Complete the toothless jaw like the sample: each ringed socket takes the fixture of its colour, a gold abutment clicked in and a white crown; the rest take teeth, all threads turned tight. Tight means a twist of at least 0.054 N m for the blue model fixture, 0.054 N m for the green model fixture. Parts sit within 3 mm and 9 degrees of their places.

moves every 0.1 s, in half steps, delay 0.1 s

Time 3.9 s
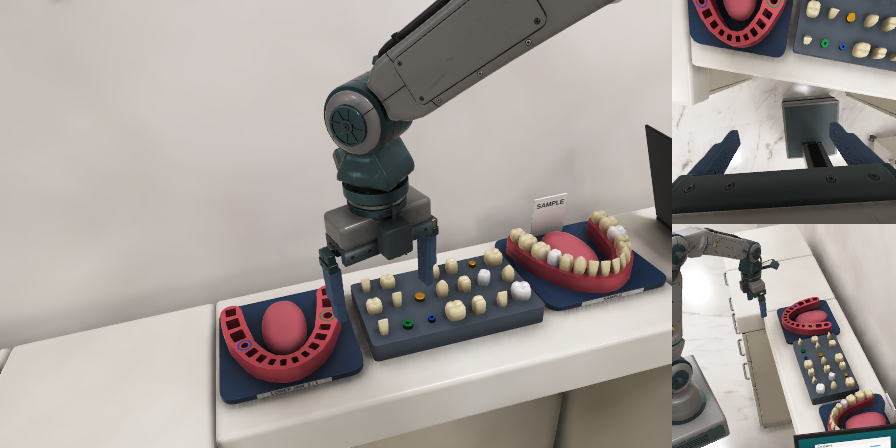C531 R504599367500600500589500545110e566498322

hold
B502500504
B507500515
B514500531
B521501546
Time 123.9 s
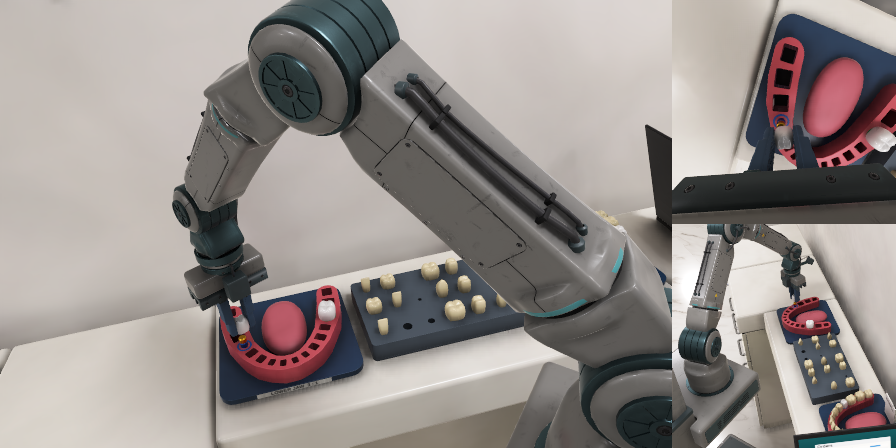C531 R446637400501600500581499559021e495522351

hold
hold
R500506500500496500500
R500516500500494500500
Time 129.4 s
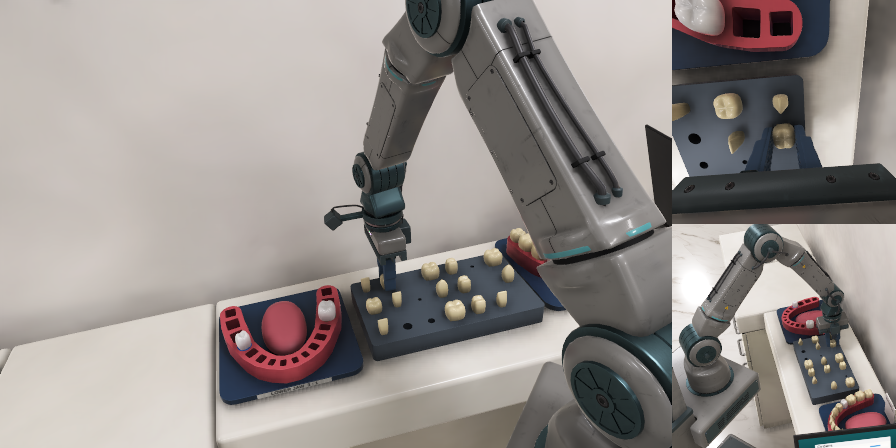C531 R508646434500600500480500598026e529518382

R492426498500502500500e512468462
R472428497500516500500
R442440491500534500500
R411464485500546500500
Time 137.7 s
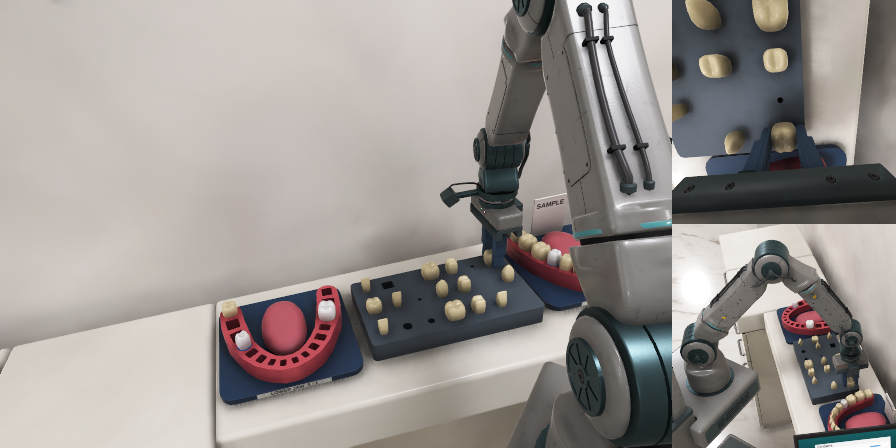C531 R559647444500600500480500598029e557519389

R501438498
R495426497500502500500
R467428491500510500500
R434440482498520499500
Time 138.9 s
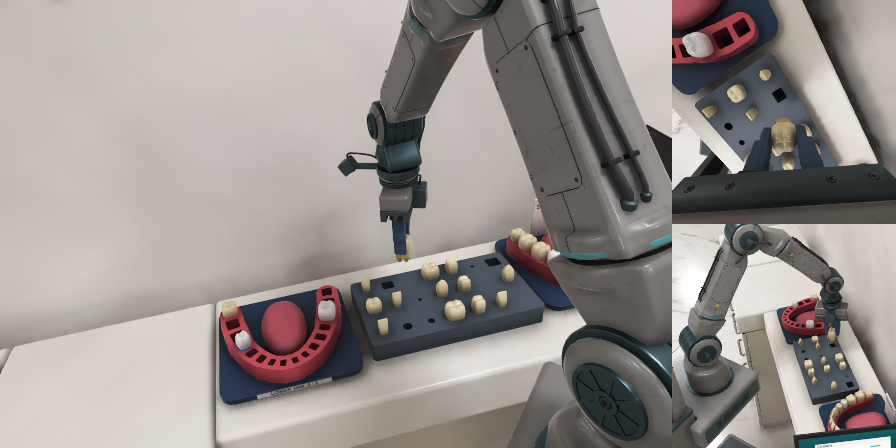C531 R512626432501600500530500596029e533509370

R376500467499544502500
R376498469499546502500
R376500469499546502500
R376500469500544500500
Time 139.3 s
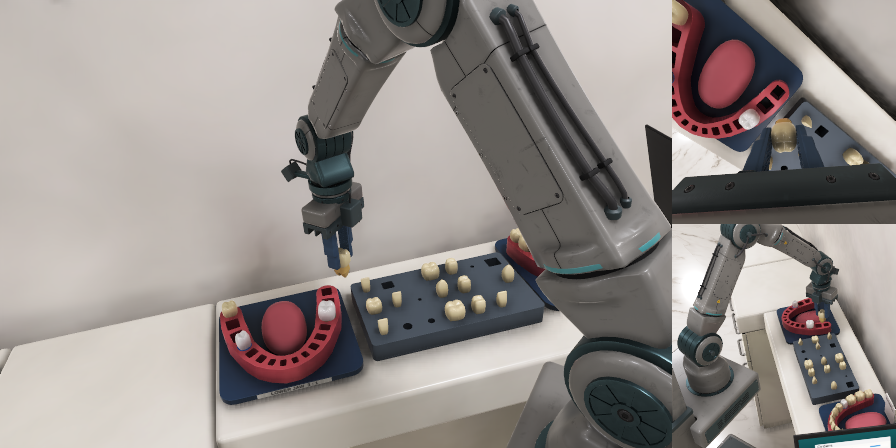C531 R485626425500600500560500580029e519512365

R376500467500540500500
R376500467501538502500
R385500472501536502500
R399500475500534500500
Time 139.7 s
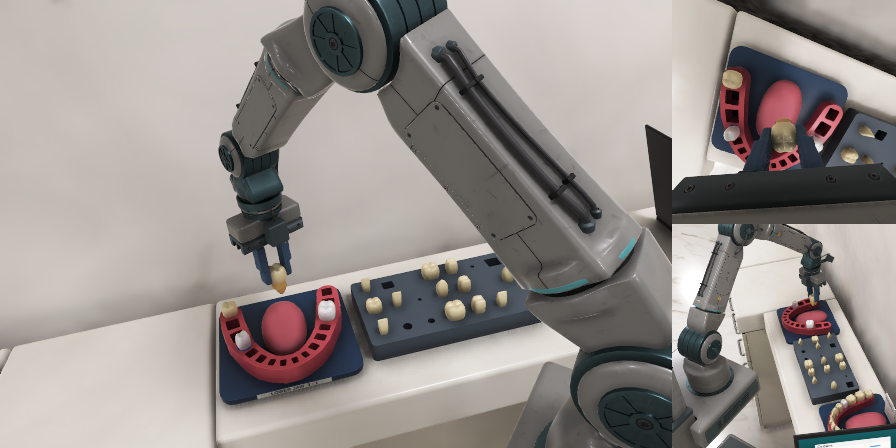C531 R457626419500600500582500558029e504519361

R421502479500530500500
R446504486499524502500
R473502493499512502500
hold
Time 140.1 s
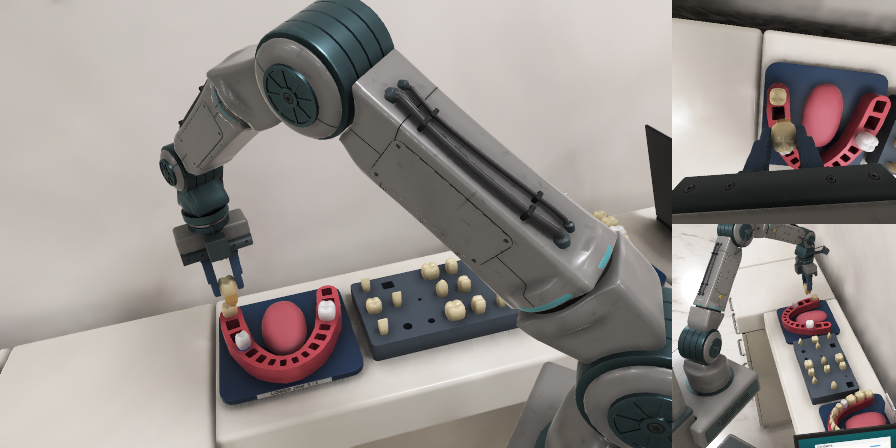C531 R439627414500600500593500538029e494527358

R500500500
hold
R500504500
R500520500
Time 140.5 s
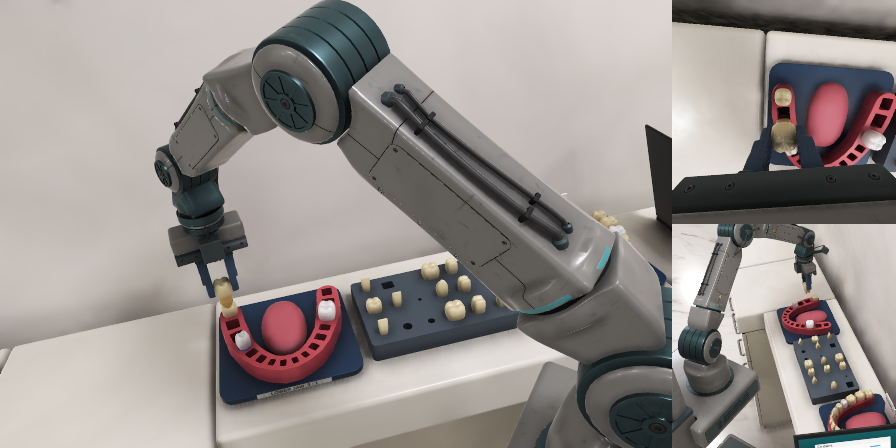C531 R438627414500600500593500537029e493527358

R500540500500502500500
R500552500
R500552500
R500548500
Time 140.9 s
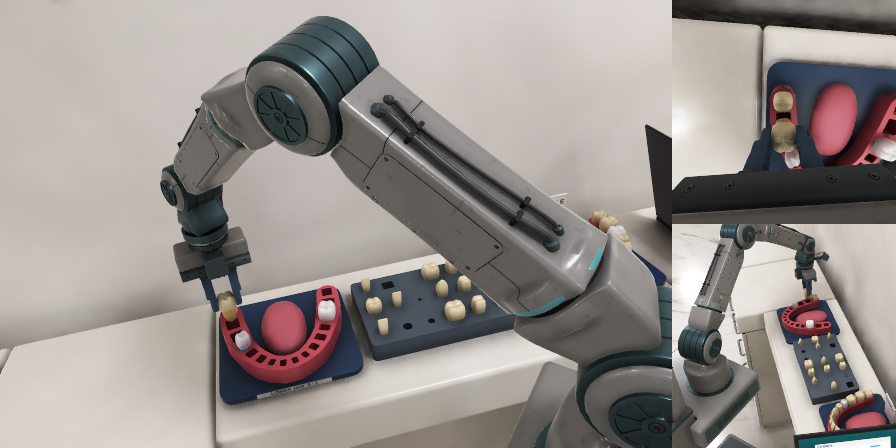C531 R438636414500600500593500536029e491530359

R499540502
R499530502
R500520500
R500510500
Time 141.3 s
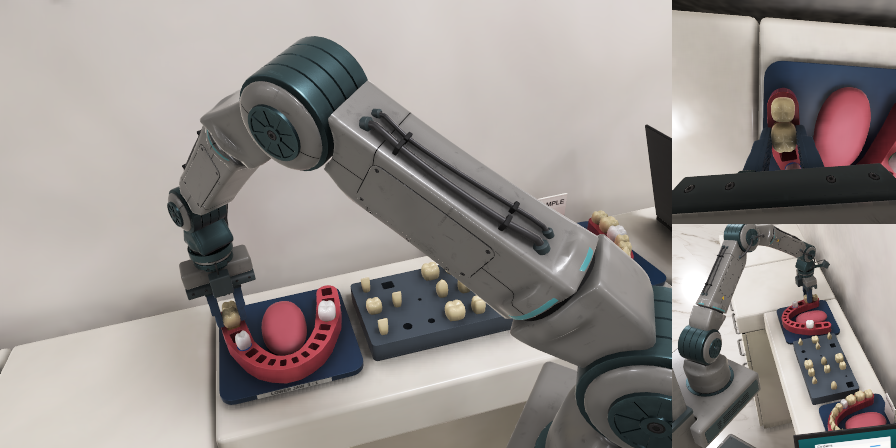C531 R438644414500600500593500536029e489535361

hold
hold
R500502500500500500510
R500502500500500500507
hold
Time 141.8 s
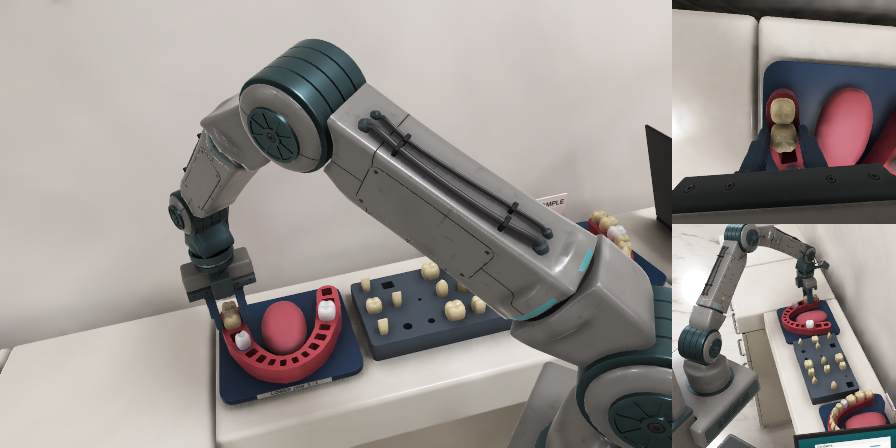C531 R438645414500600500593500536039e488535361

hold
R500492500
R500480500
R500468500
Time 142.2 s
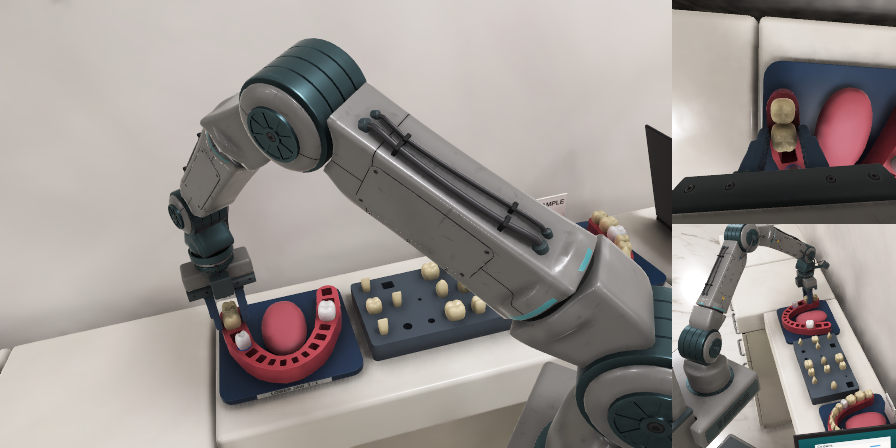C531 R438644414500600500593500536036e488535361

R500456500
R519454499500492500500
R550460499500480500500
R583474497500470500507
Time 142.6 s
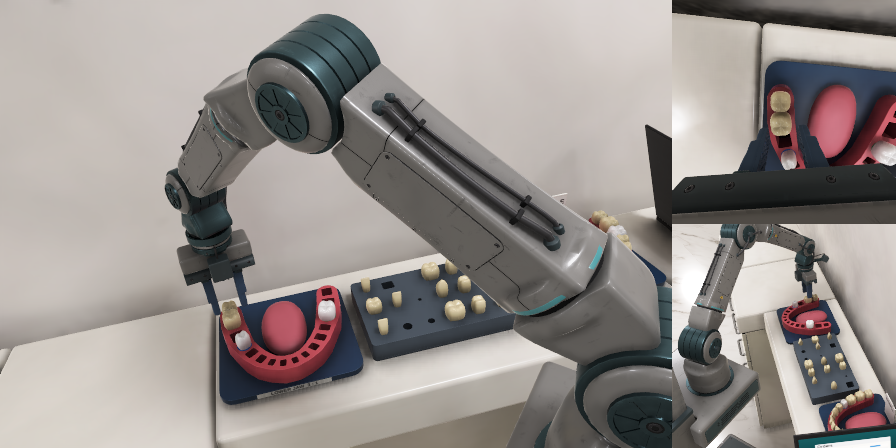C531 R441635414500600500592500540036e492530360

R609490496500462500500
R625498496501454498500
R630500495501450498500
R630500495498448499500
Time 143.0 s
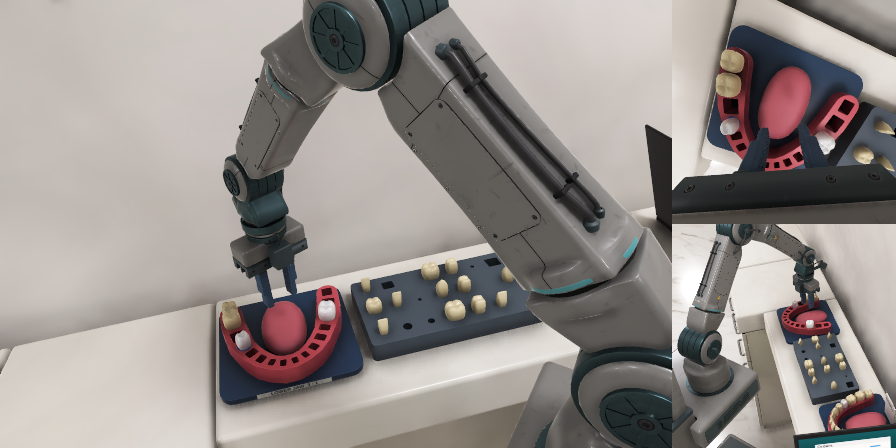C531 R465633413500600500575500566036e506517360

R630500495498446499500
R630500495501444498500
R628500493501442498500
R628500495501444498500
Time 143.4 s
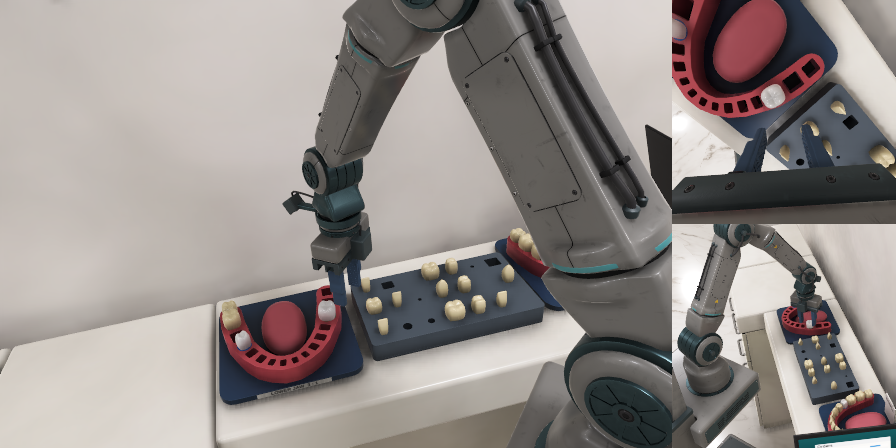C531 R494633411500600500542500591043e523508362

R630500495501446498500
R623500496499450498500
R613502495499454498500
R594504496500458500500
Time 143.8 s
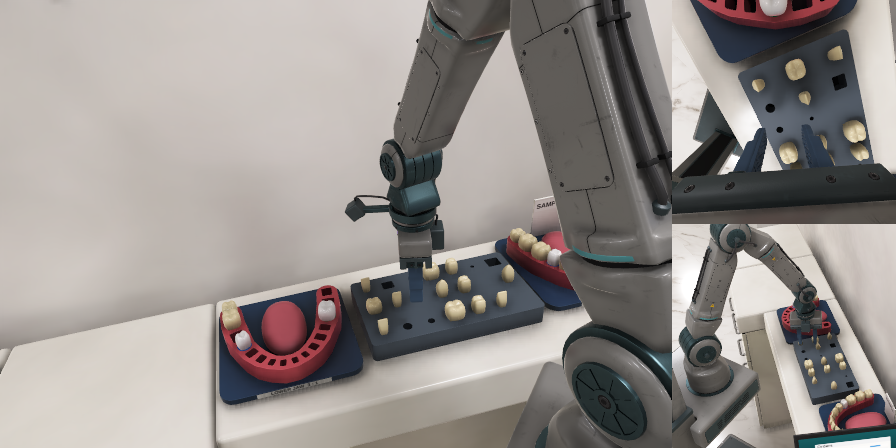C531 R521633410500600500503500600043e539503362

R569506498500464500500
R542506497501474498500
R517502498
hold
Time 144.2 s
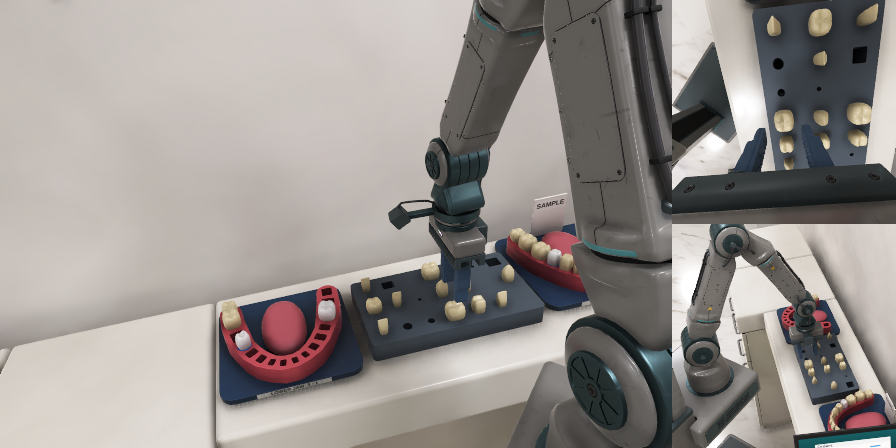C531 R534634409500600500480500598043e547502362

hold
R499500502
hold
R500504500
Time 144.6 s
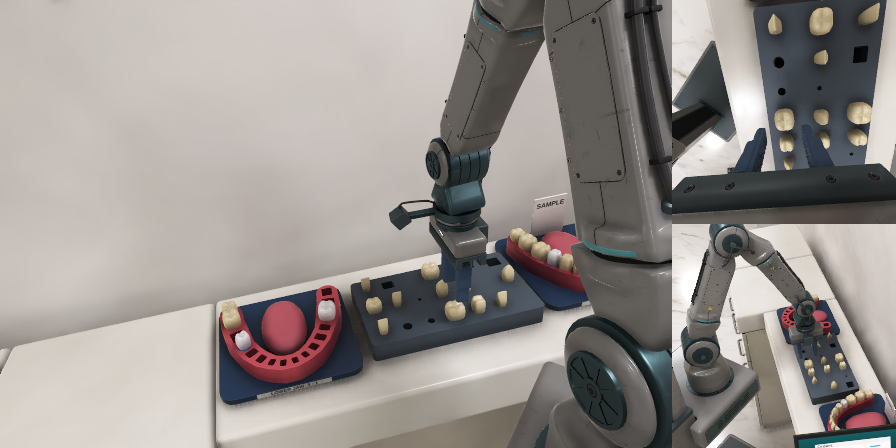C531 R534634409500600500480500598043e547501362

R499524502
R499544502
R499548502
R500542500
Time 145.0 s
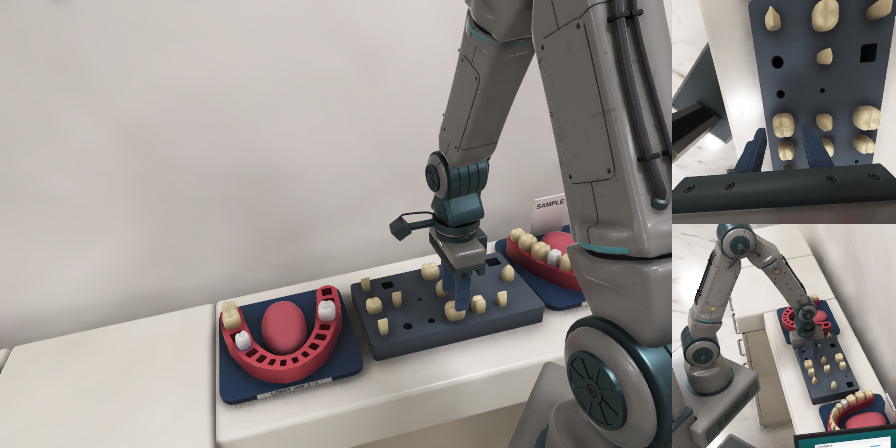C531 R534640410500600500480500598043e546504366

R500532500500498500500
R500522500
R500514500
hold
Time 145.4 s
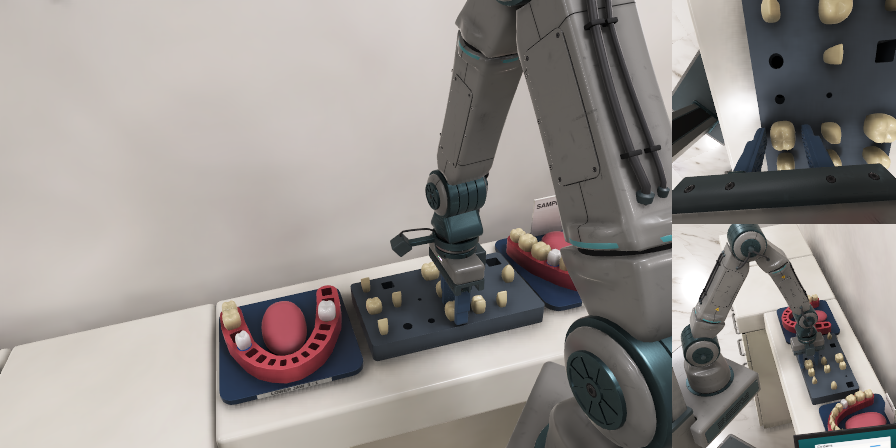C531 R534646410500600500479500598043e544508373

R500502500
R500500500500500500460
R500500500500500500460
R500500500500500500471
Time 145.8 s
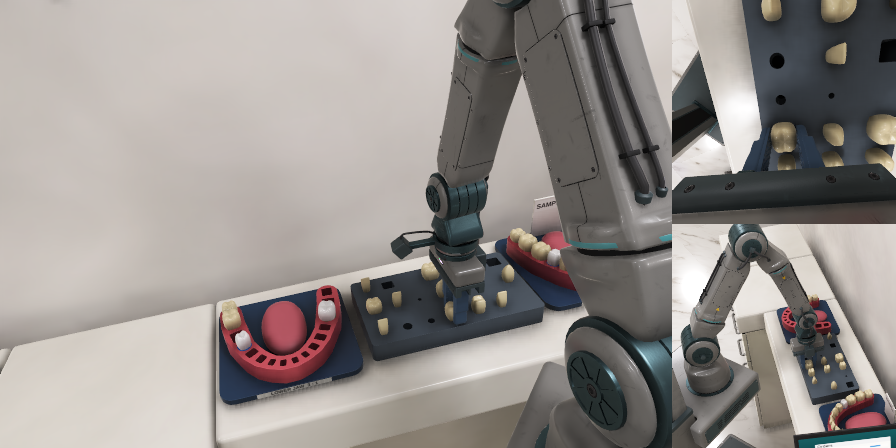C531 R534647409500600500479500598029e544508374

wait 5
R500480500
R500458500
R500438500e511470445
R494426498500502500500e509468436
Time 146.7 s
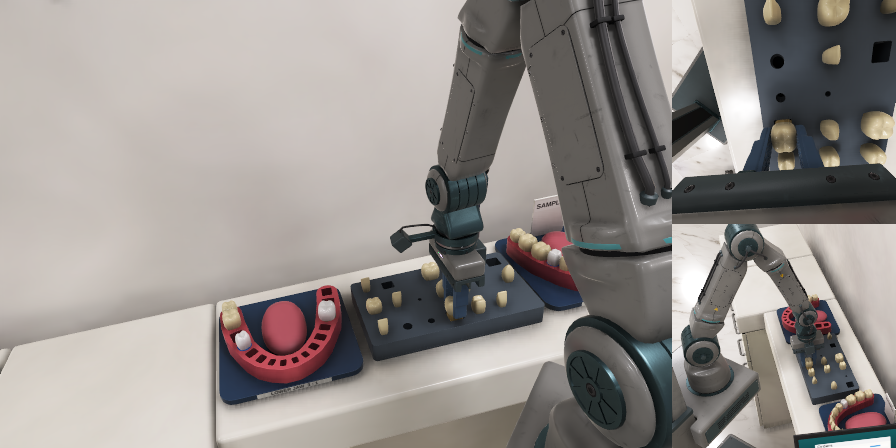C531 R534643409500600500479500598029e545506370

R468428498500512500500
R436440498500524500500
R405466498498532501500
R385488496498538501500
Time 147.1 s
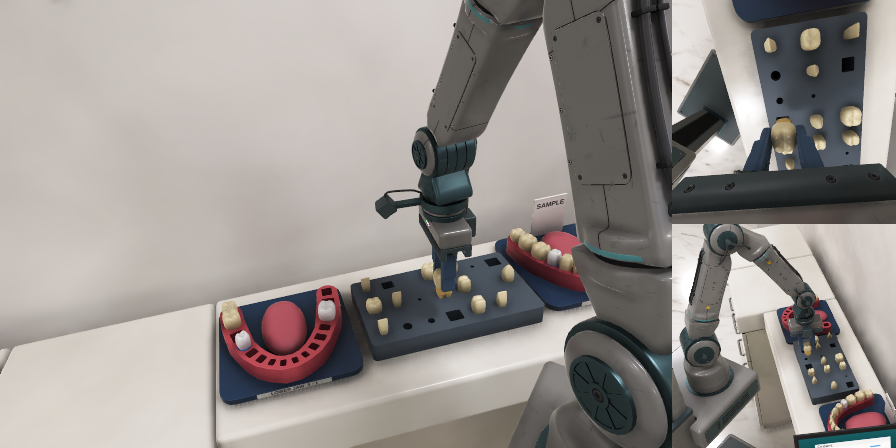C531 R527628409500600501488500599029e545500357

R377500494500544500500
R375500494500546500500
R375500494499548502500
R375500494501552502500
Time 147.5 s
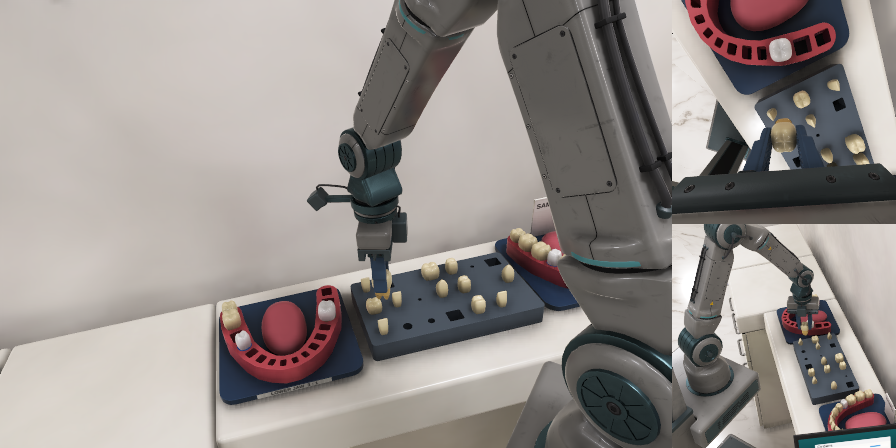C531 R501626408501600500520500598029e533503358

R375500494501552502500
R377498494499550502500
R377500496499550502500
R377500494500548500500
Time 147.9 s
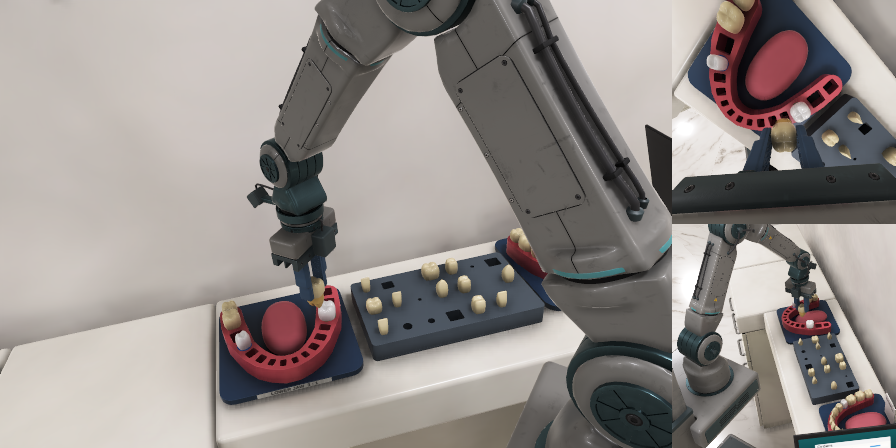C531 R474626407500600500556500583029e518509358

R386500494500544500500
R400500494501540502500
R426502497501536502500
R449504499499528502500
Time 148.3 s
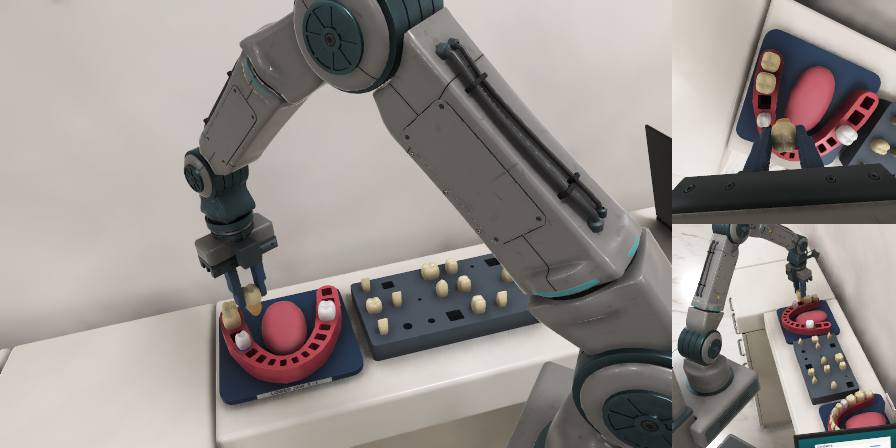C531 R449626406500600500580500560029e503518357

R473502499500516500500
R492500500
hold
hold
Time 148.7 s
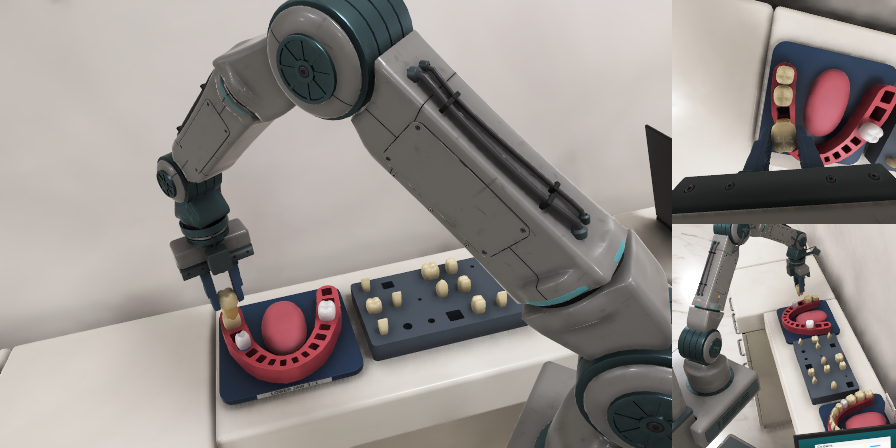C531 R442627406500600500588500548029e498521356

hold
hold
R500520500
R500542500
R500554500
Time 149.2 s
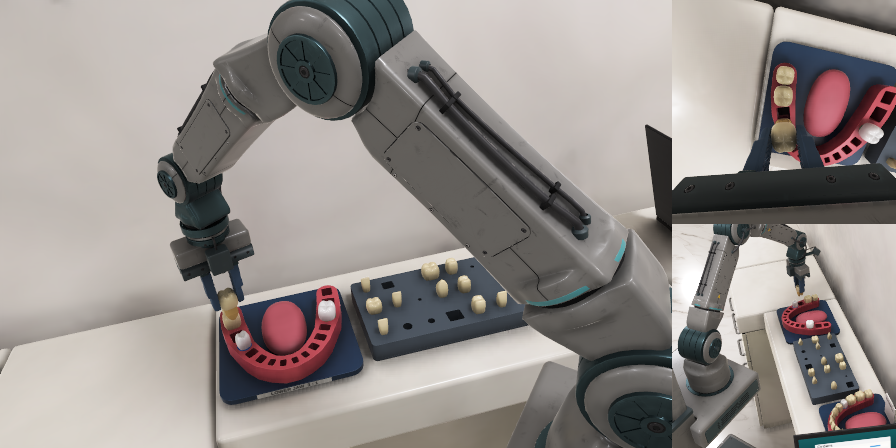C531 R442628406500600500588500548029e498522356

R500552500499500502500
R500548500
R501542502
R502532501
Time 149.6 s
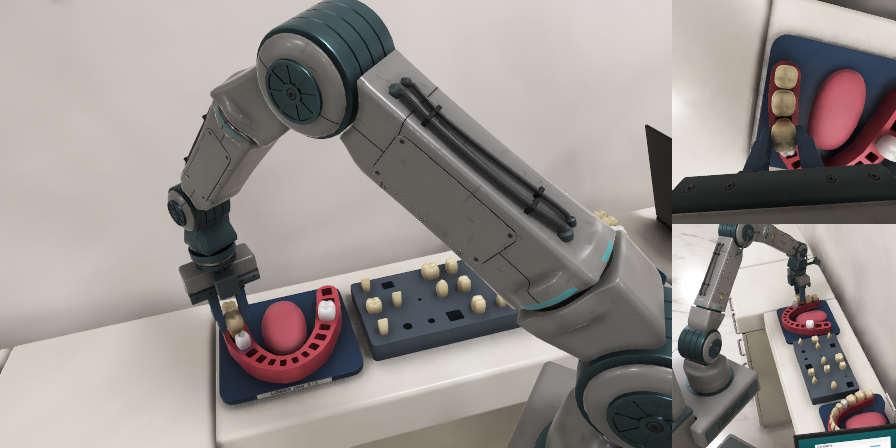C531 R442640406500600500588500548029e494527359

R500520500
hold
R500502500
hold
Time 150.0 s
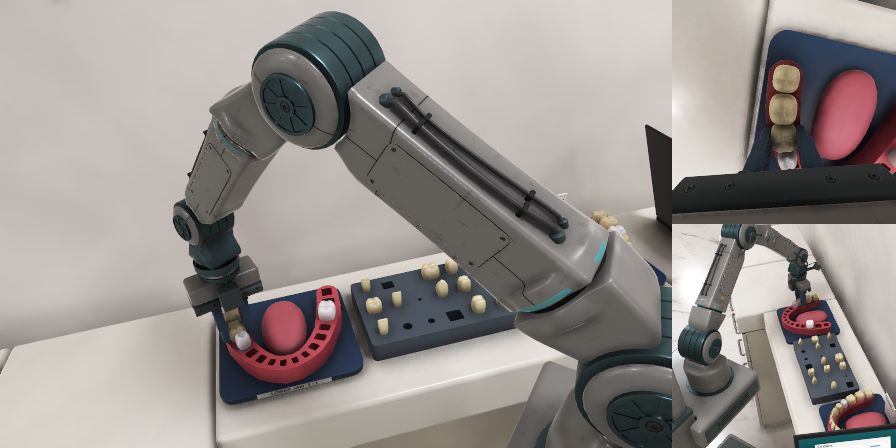C531 R442645406500600500588501548029e493529360

hold
R500500500500500500510
R500500500500500500507
hold
hold
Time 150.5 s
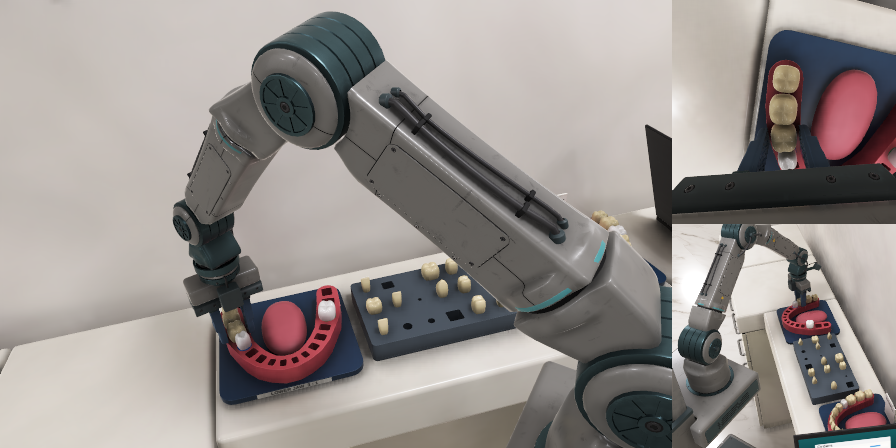C531 R442645406500600500588500548036e493529360

R502494501
R502482501
R500468500
R500456500
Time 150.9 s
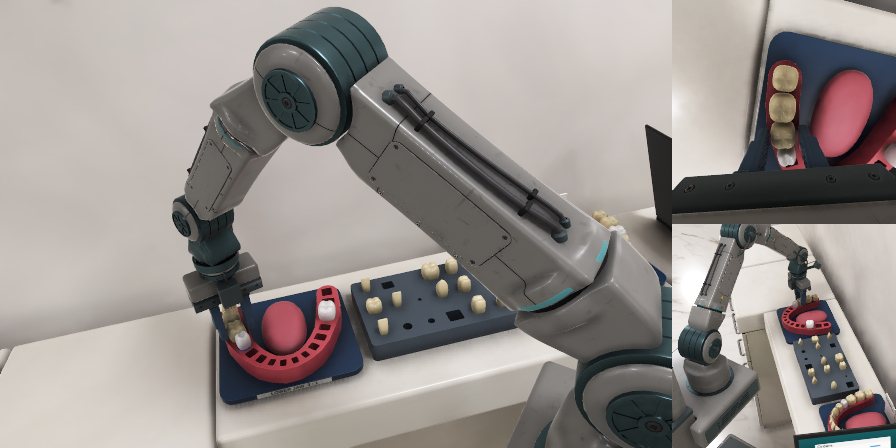C531 R442642406500600500588500548036e493528360

R516454500500494500500
R545462502500484500500
R575474506500476500500
R601488508501470498500
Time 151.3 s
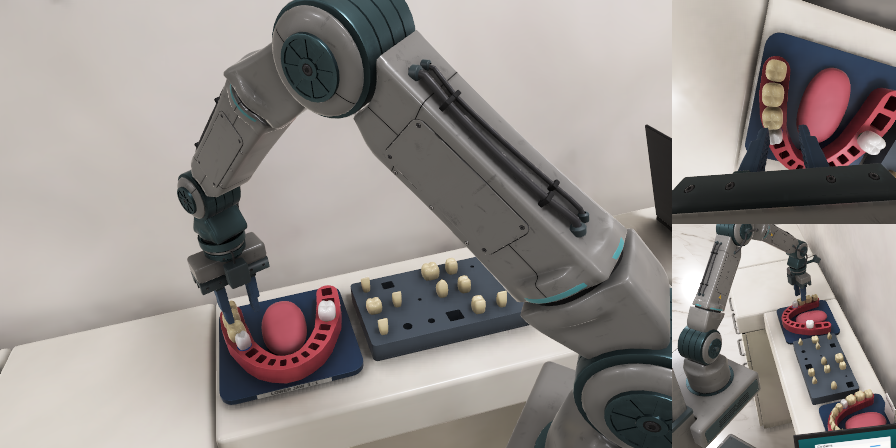C531 R448634406499600500583501555036e499522358

R616498508501466498500
R622500508500462500500
R622500508500460500500
R622500508501458498500
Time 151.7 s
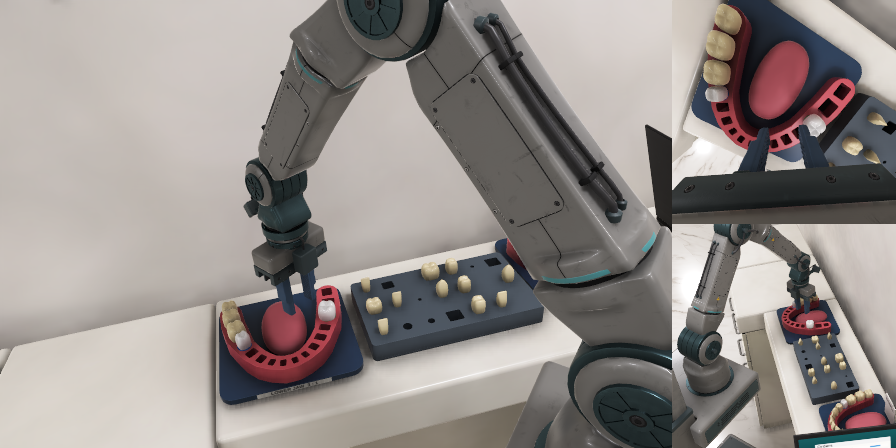C531 R474633408499600500566500575036e513512360

R620500507499454498500
R620500507499454498500
R620500507500454500500
R620500507500454500500
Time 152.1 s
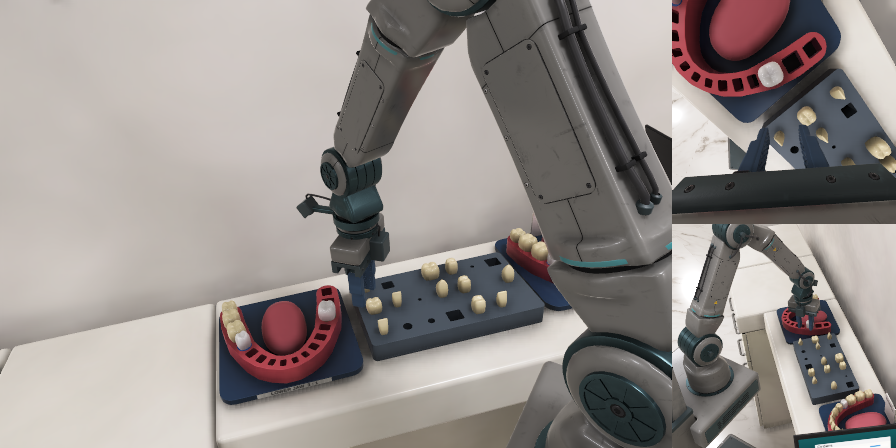C531 R500633409500600500536500593036e529506362

R622500508501456498500
R622500508501458498500
R614500506501462498500
R604502507501464498500
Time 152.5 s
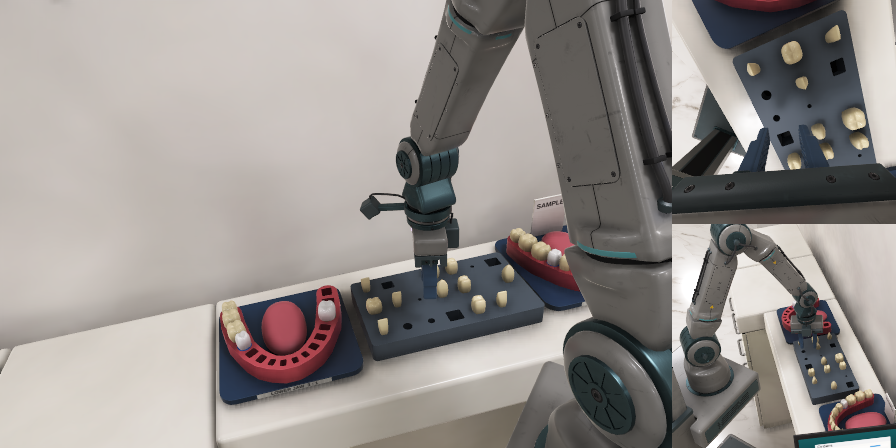C531 R527633411500600500505500600036e543502362

R585504506499468498500
R563506504498472499500
R537506502500480500500
R516502500
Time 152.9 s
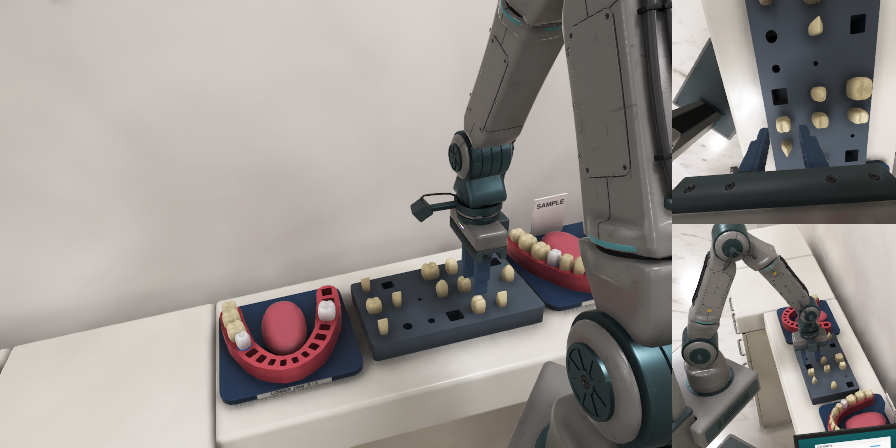C531 R543634412499600499482500598036e552502363

hold
hold
hold
R498524499
R498546499
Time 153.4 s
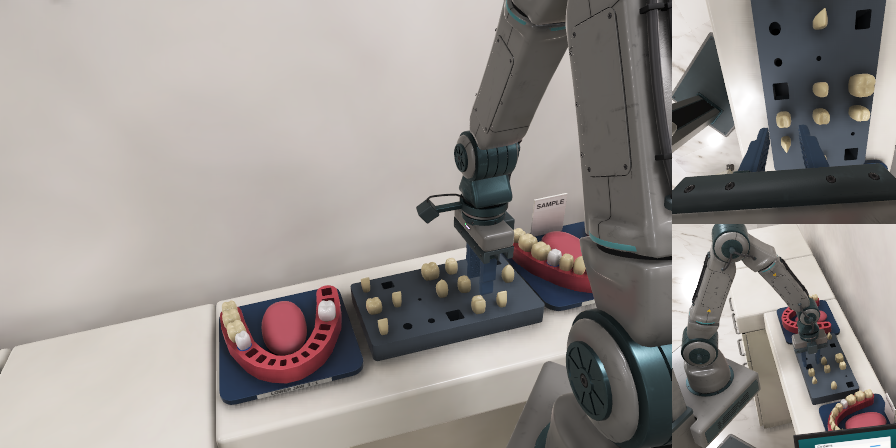C531 R544634412500600500480500598036e553502363

R498550499
R500542500
R500532500
R500522500
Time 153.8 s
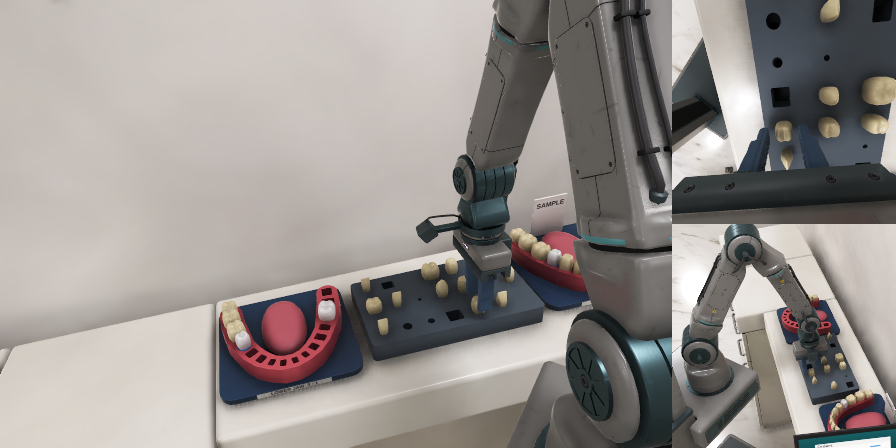C531 R544643411500600500480500598036e552506372

R500512500
R501508498
hold
hold
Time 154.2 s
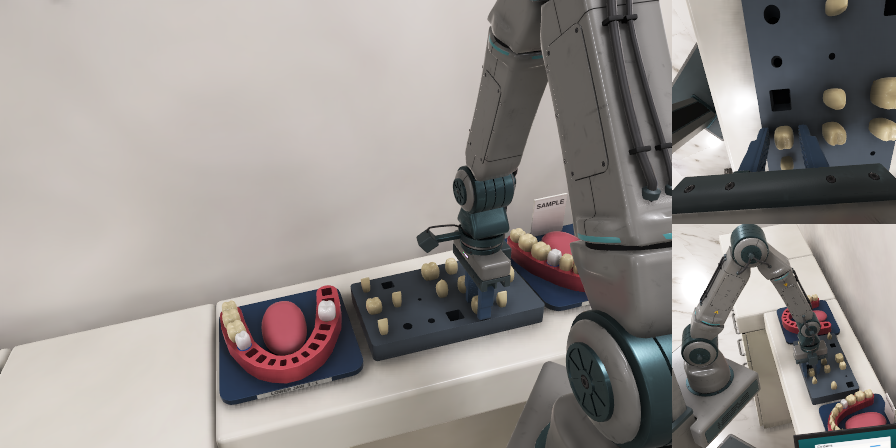C531 R544647411500600500480500598036e551508375

R499498502500500500465
hold
R500500500
hold
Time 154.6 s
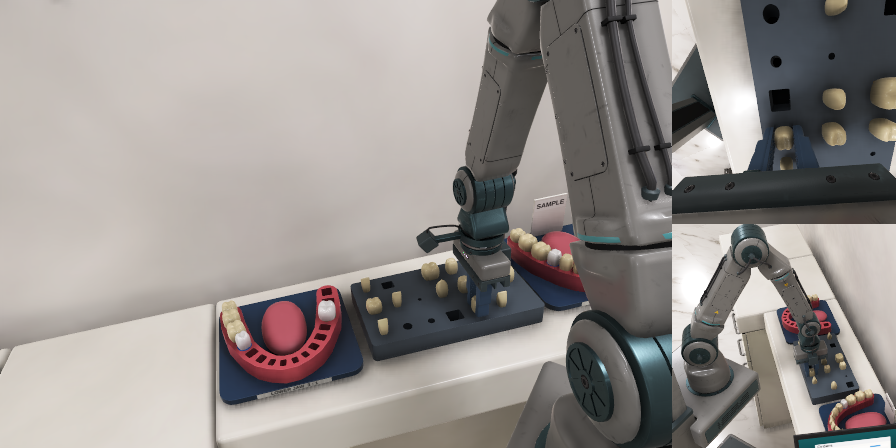C531 R544647412500600500480500598021e551508375

hold
hold
R500480500
R500458500
R501438498
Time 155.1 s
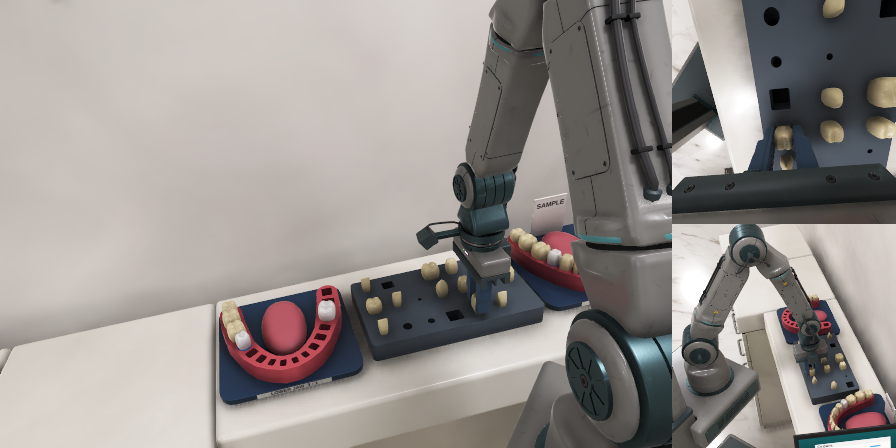C531 R544644412500600500480500598021e552507374

R494426498500502500500
R466428495500510500500
R433440488500518500500
R401466482498524499500
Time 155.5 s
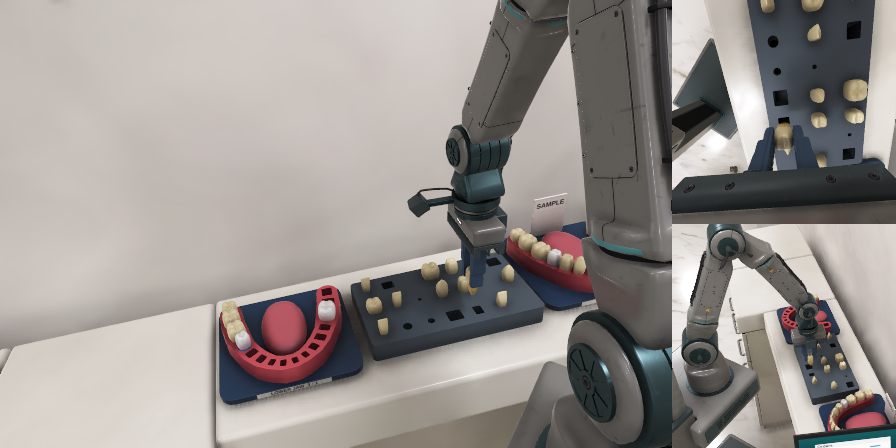C531 R539629411500600500485500599021e552500360

R383488479500528500500
R375500479499532502500
R373502479499536502500
R373500479499540502500
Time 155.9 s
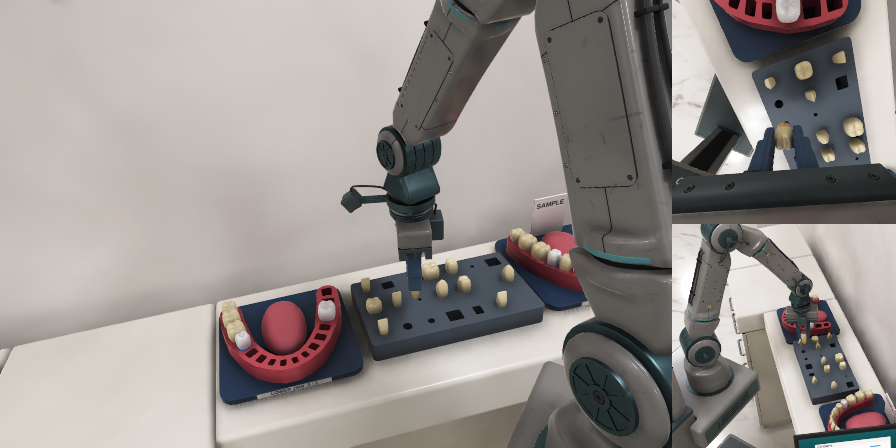C531 R514626406500600500508500600021e544500356

R373500479499540502500
R374500477499540502500
R374500477500540500500
R373500479500538500500
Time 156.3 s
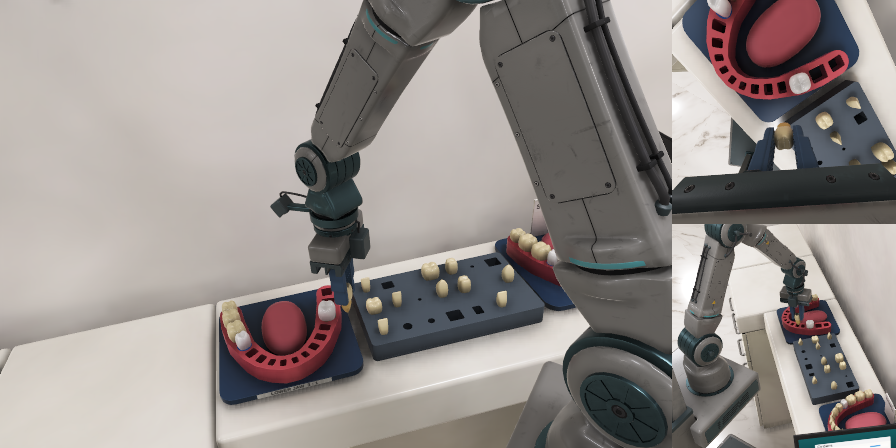C531 R486626402500600500537500593021e530503357

R375500479499538502500
R385500480499536502500
R397500481499530502500
R419502485501526502500e448526486
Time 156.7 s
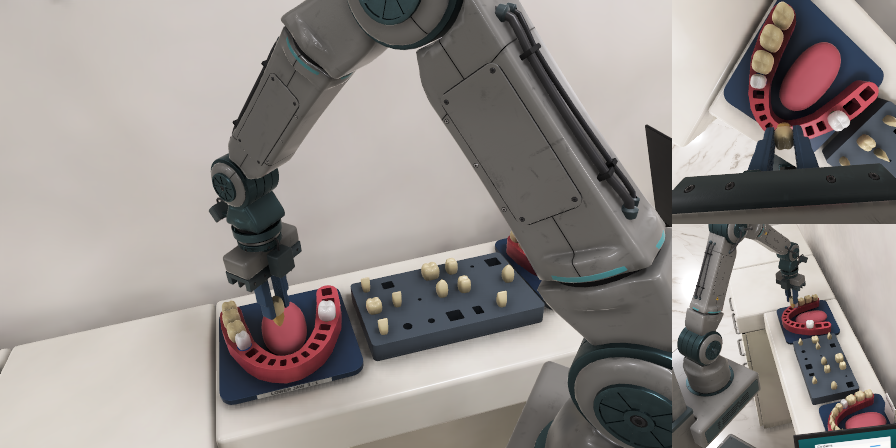C531 R460626397501600499561500579021e515510357

R445504489502522501500
R472502495500512500500
hold
R501500502
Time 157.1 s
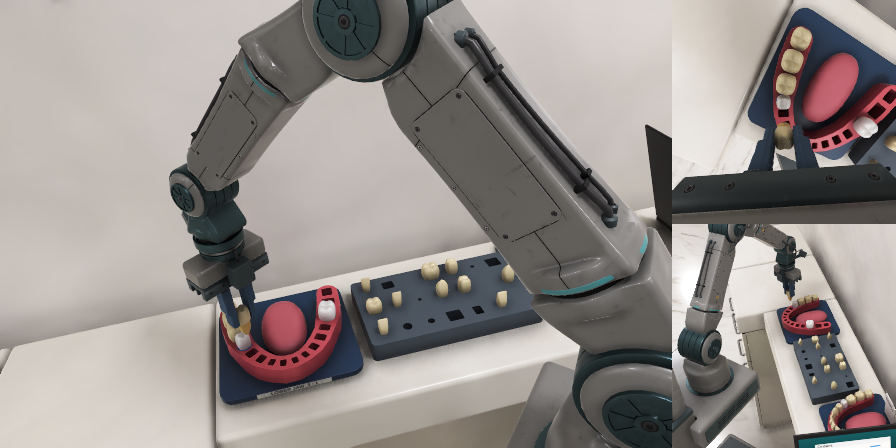C531 R449627395500600500571500571021e506514355

hold
R500504500
R500520500
R498540499
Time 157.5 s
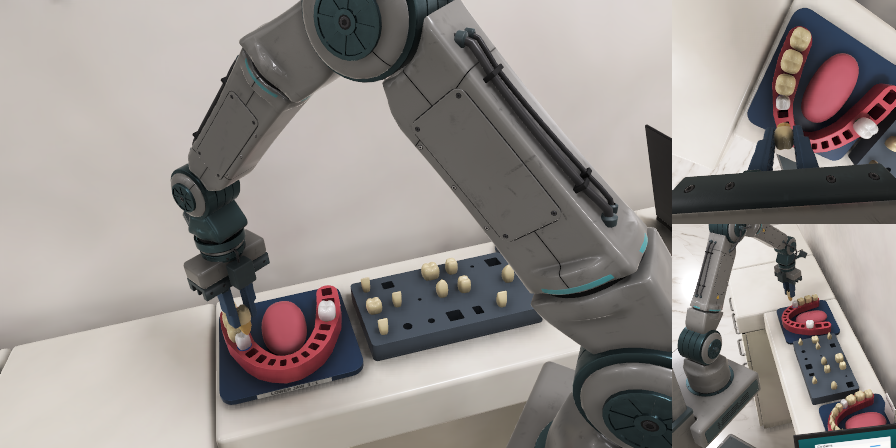C531 R449628396500600500571500571021e506515355

R498552499
R500552500
R500548500
R500542500
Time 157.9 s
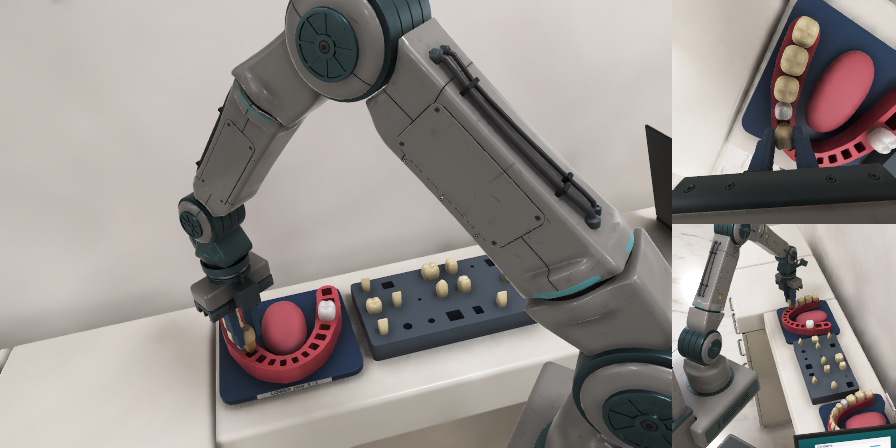C531 R449639396500600500571500571021e502519358

R500530500
R500520500
R500510500
hold
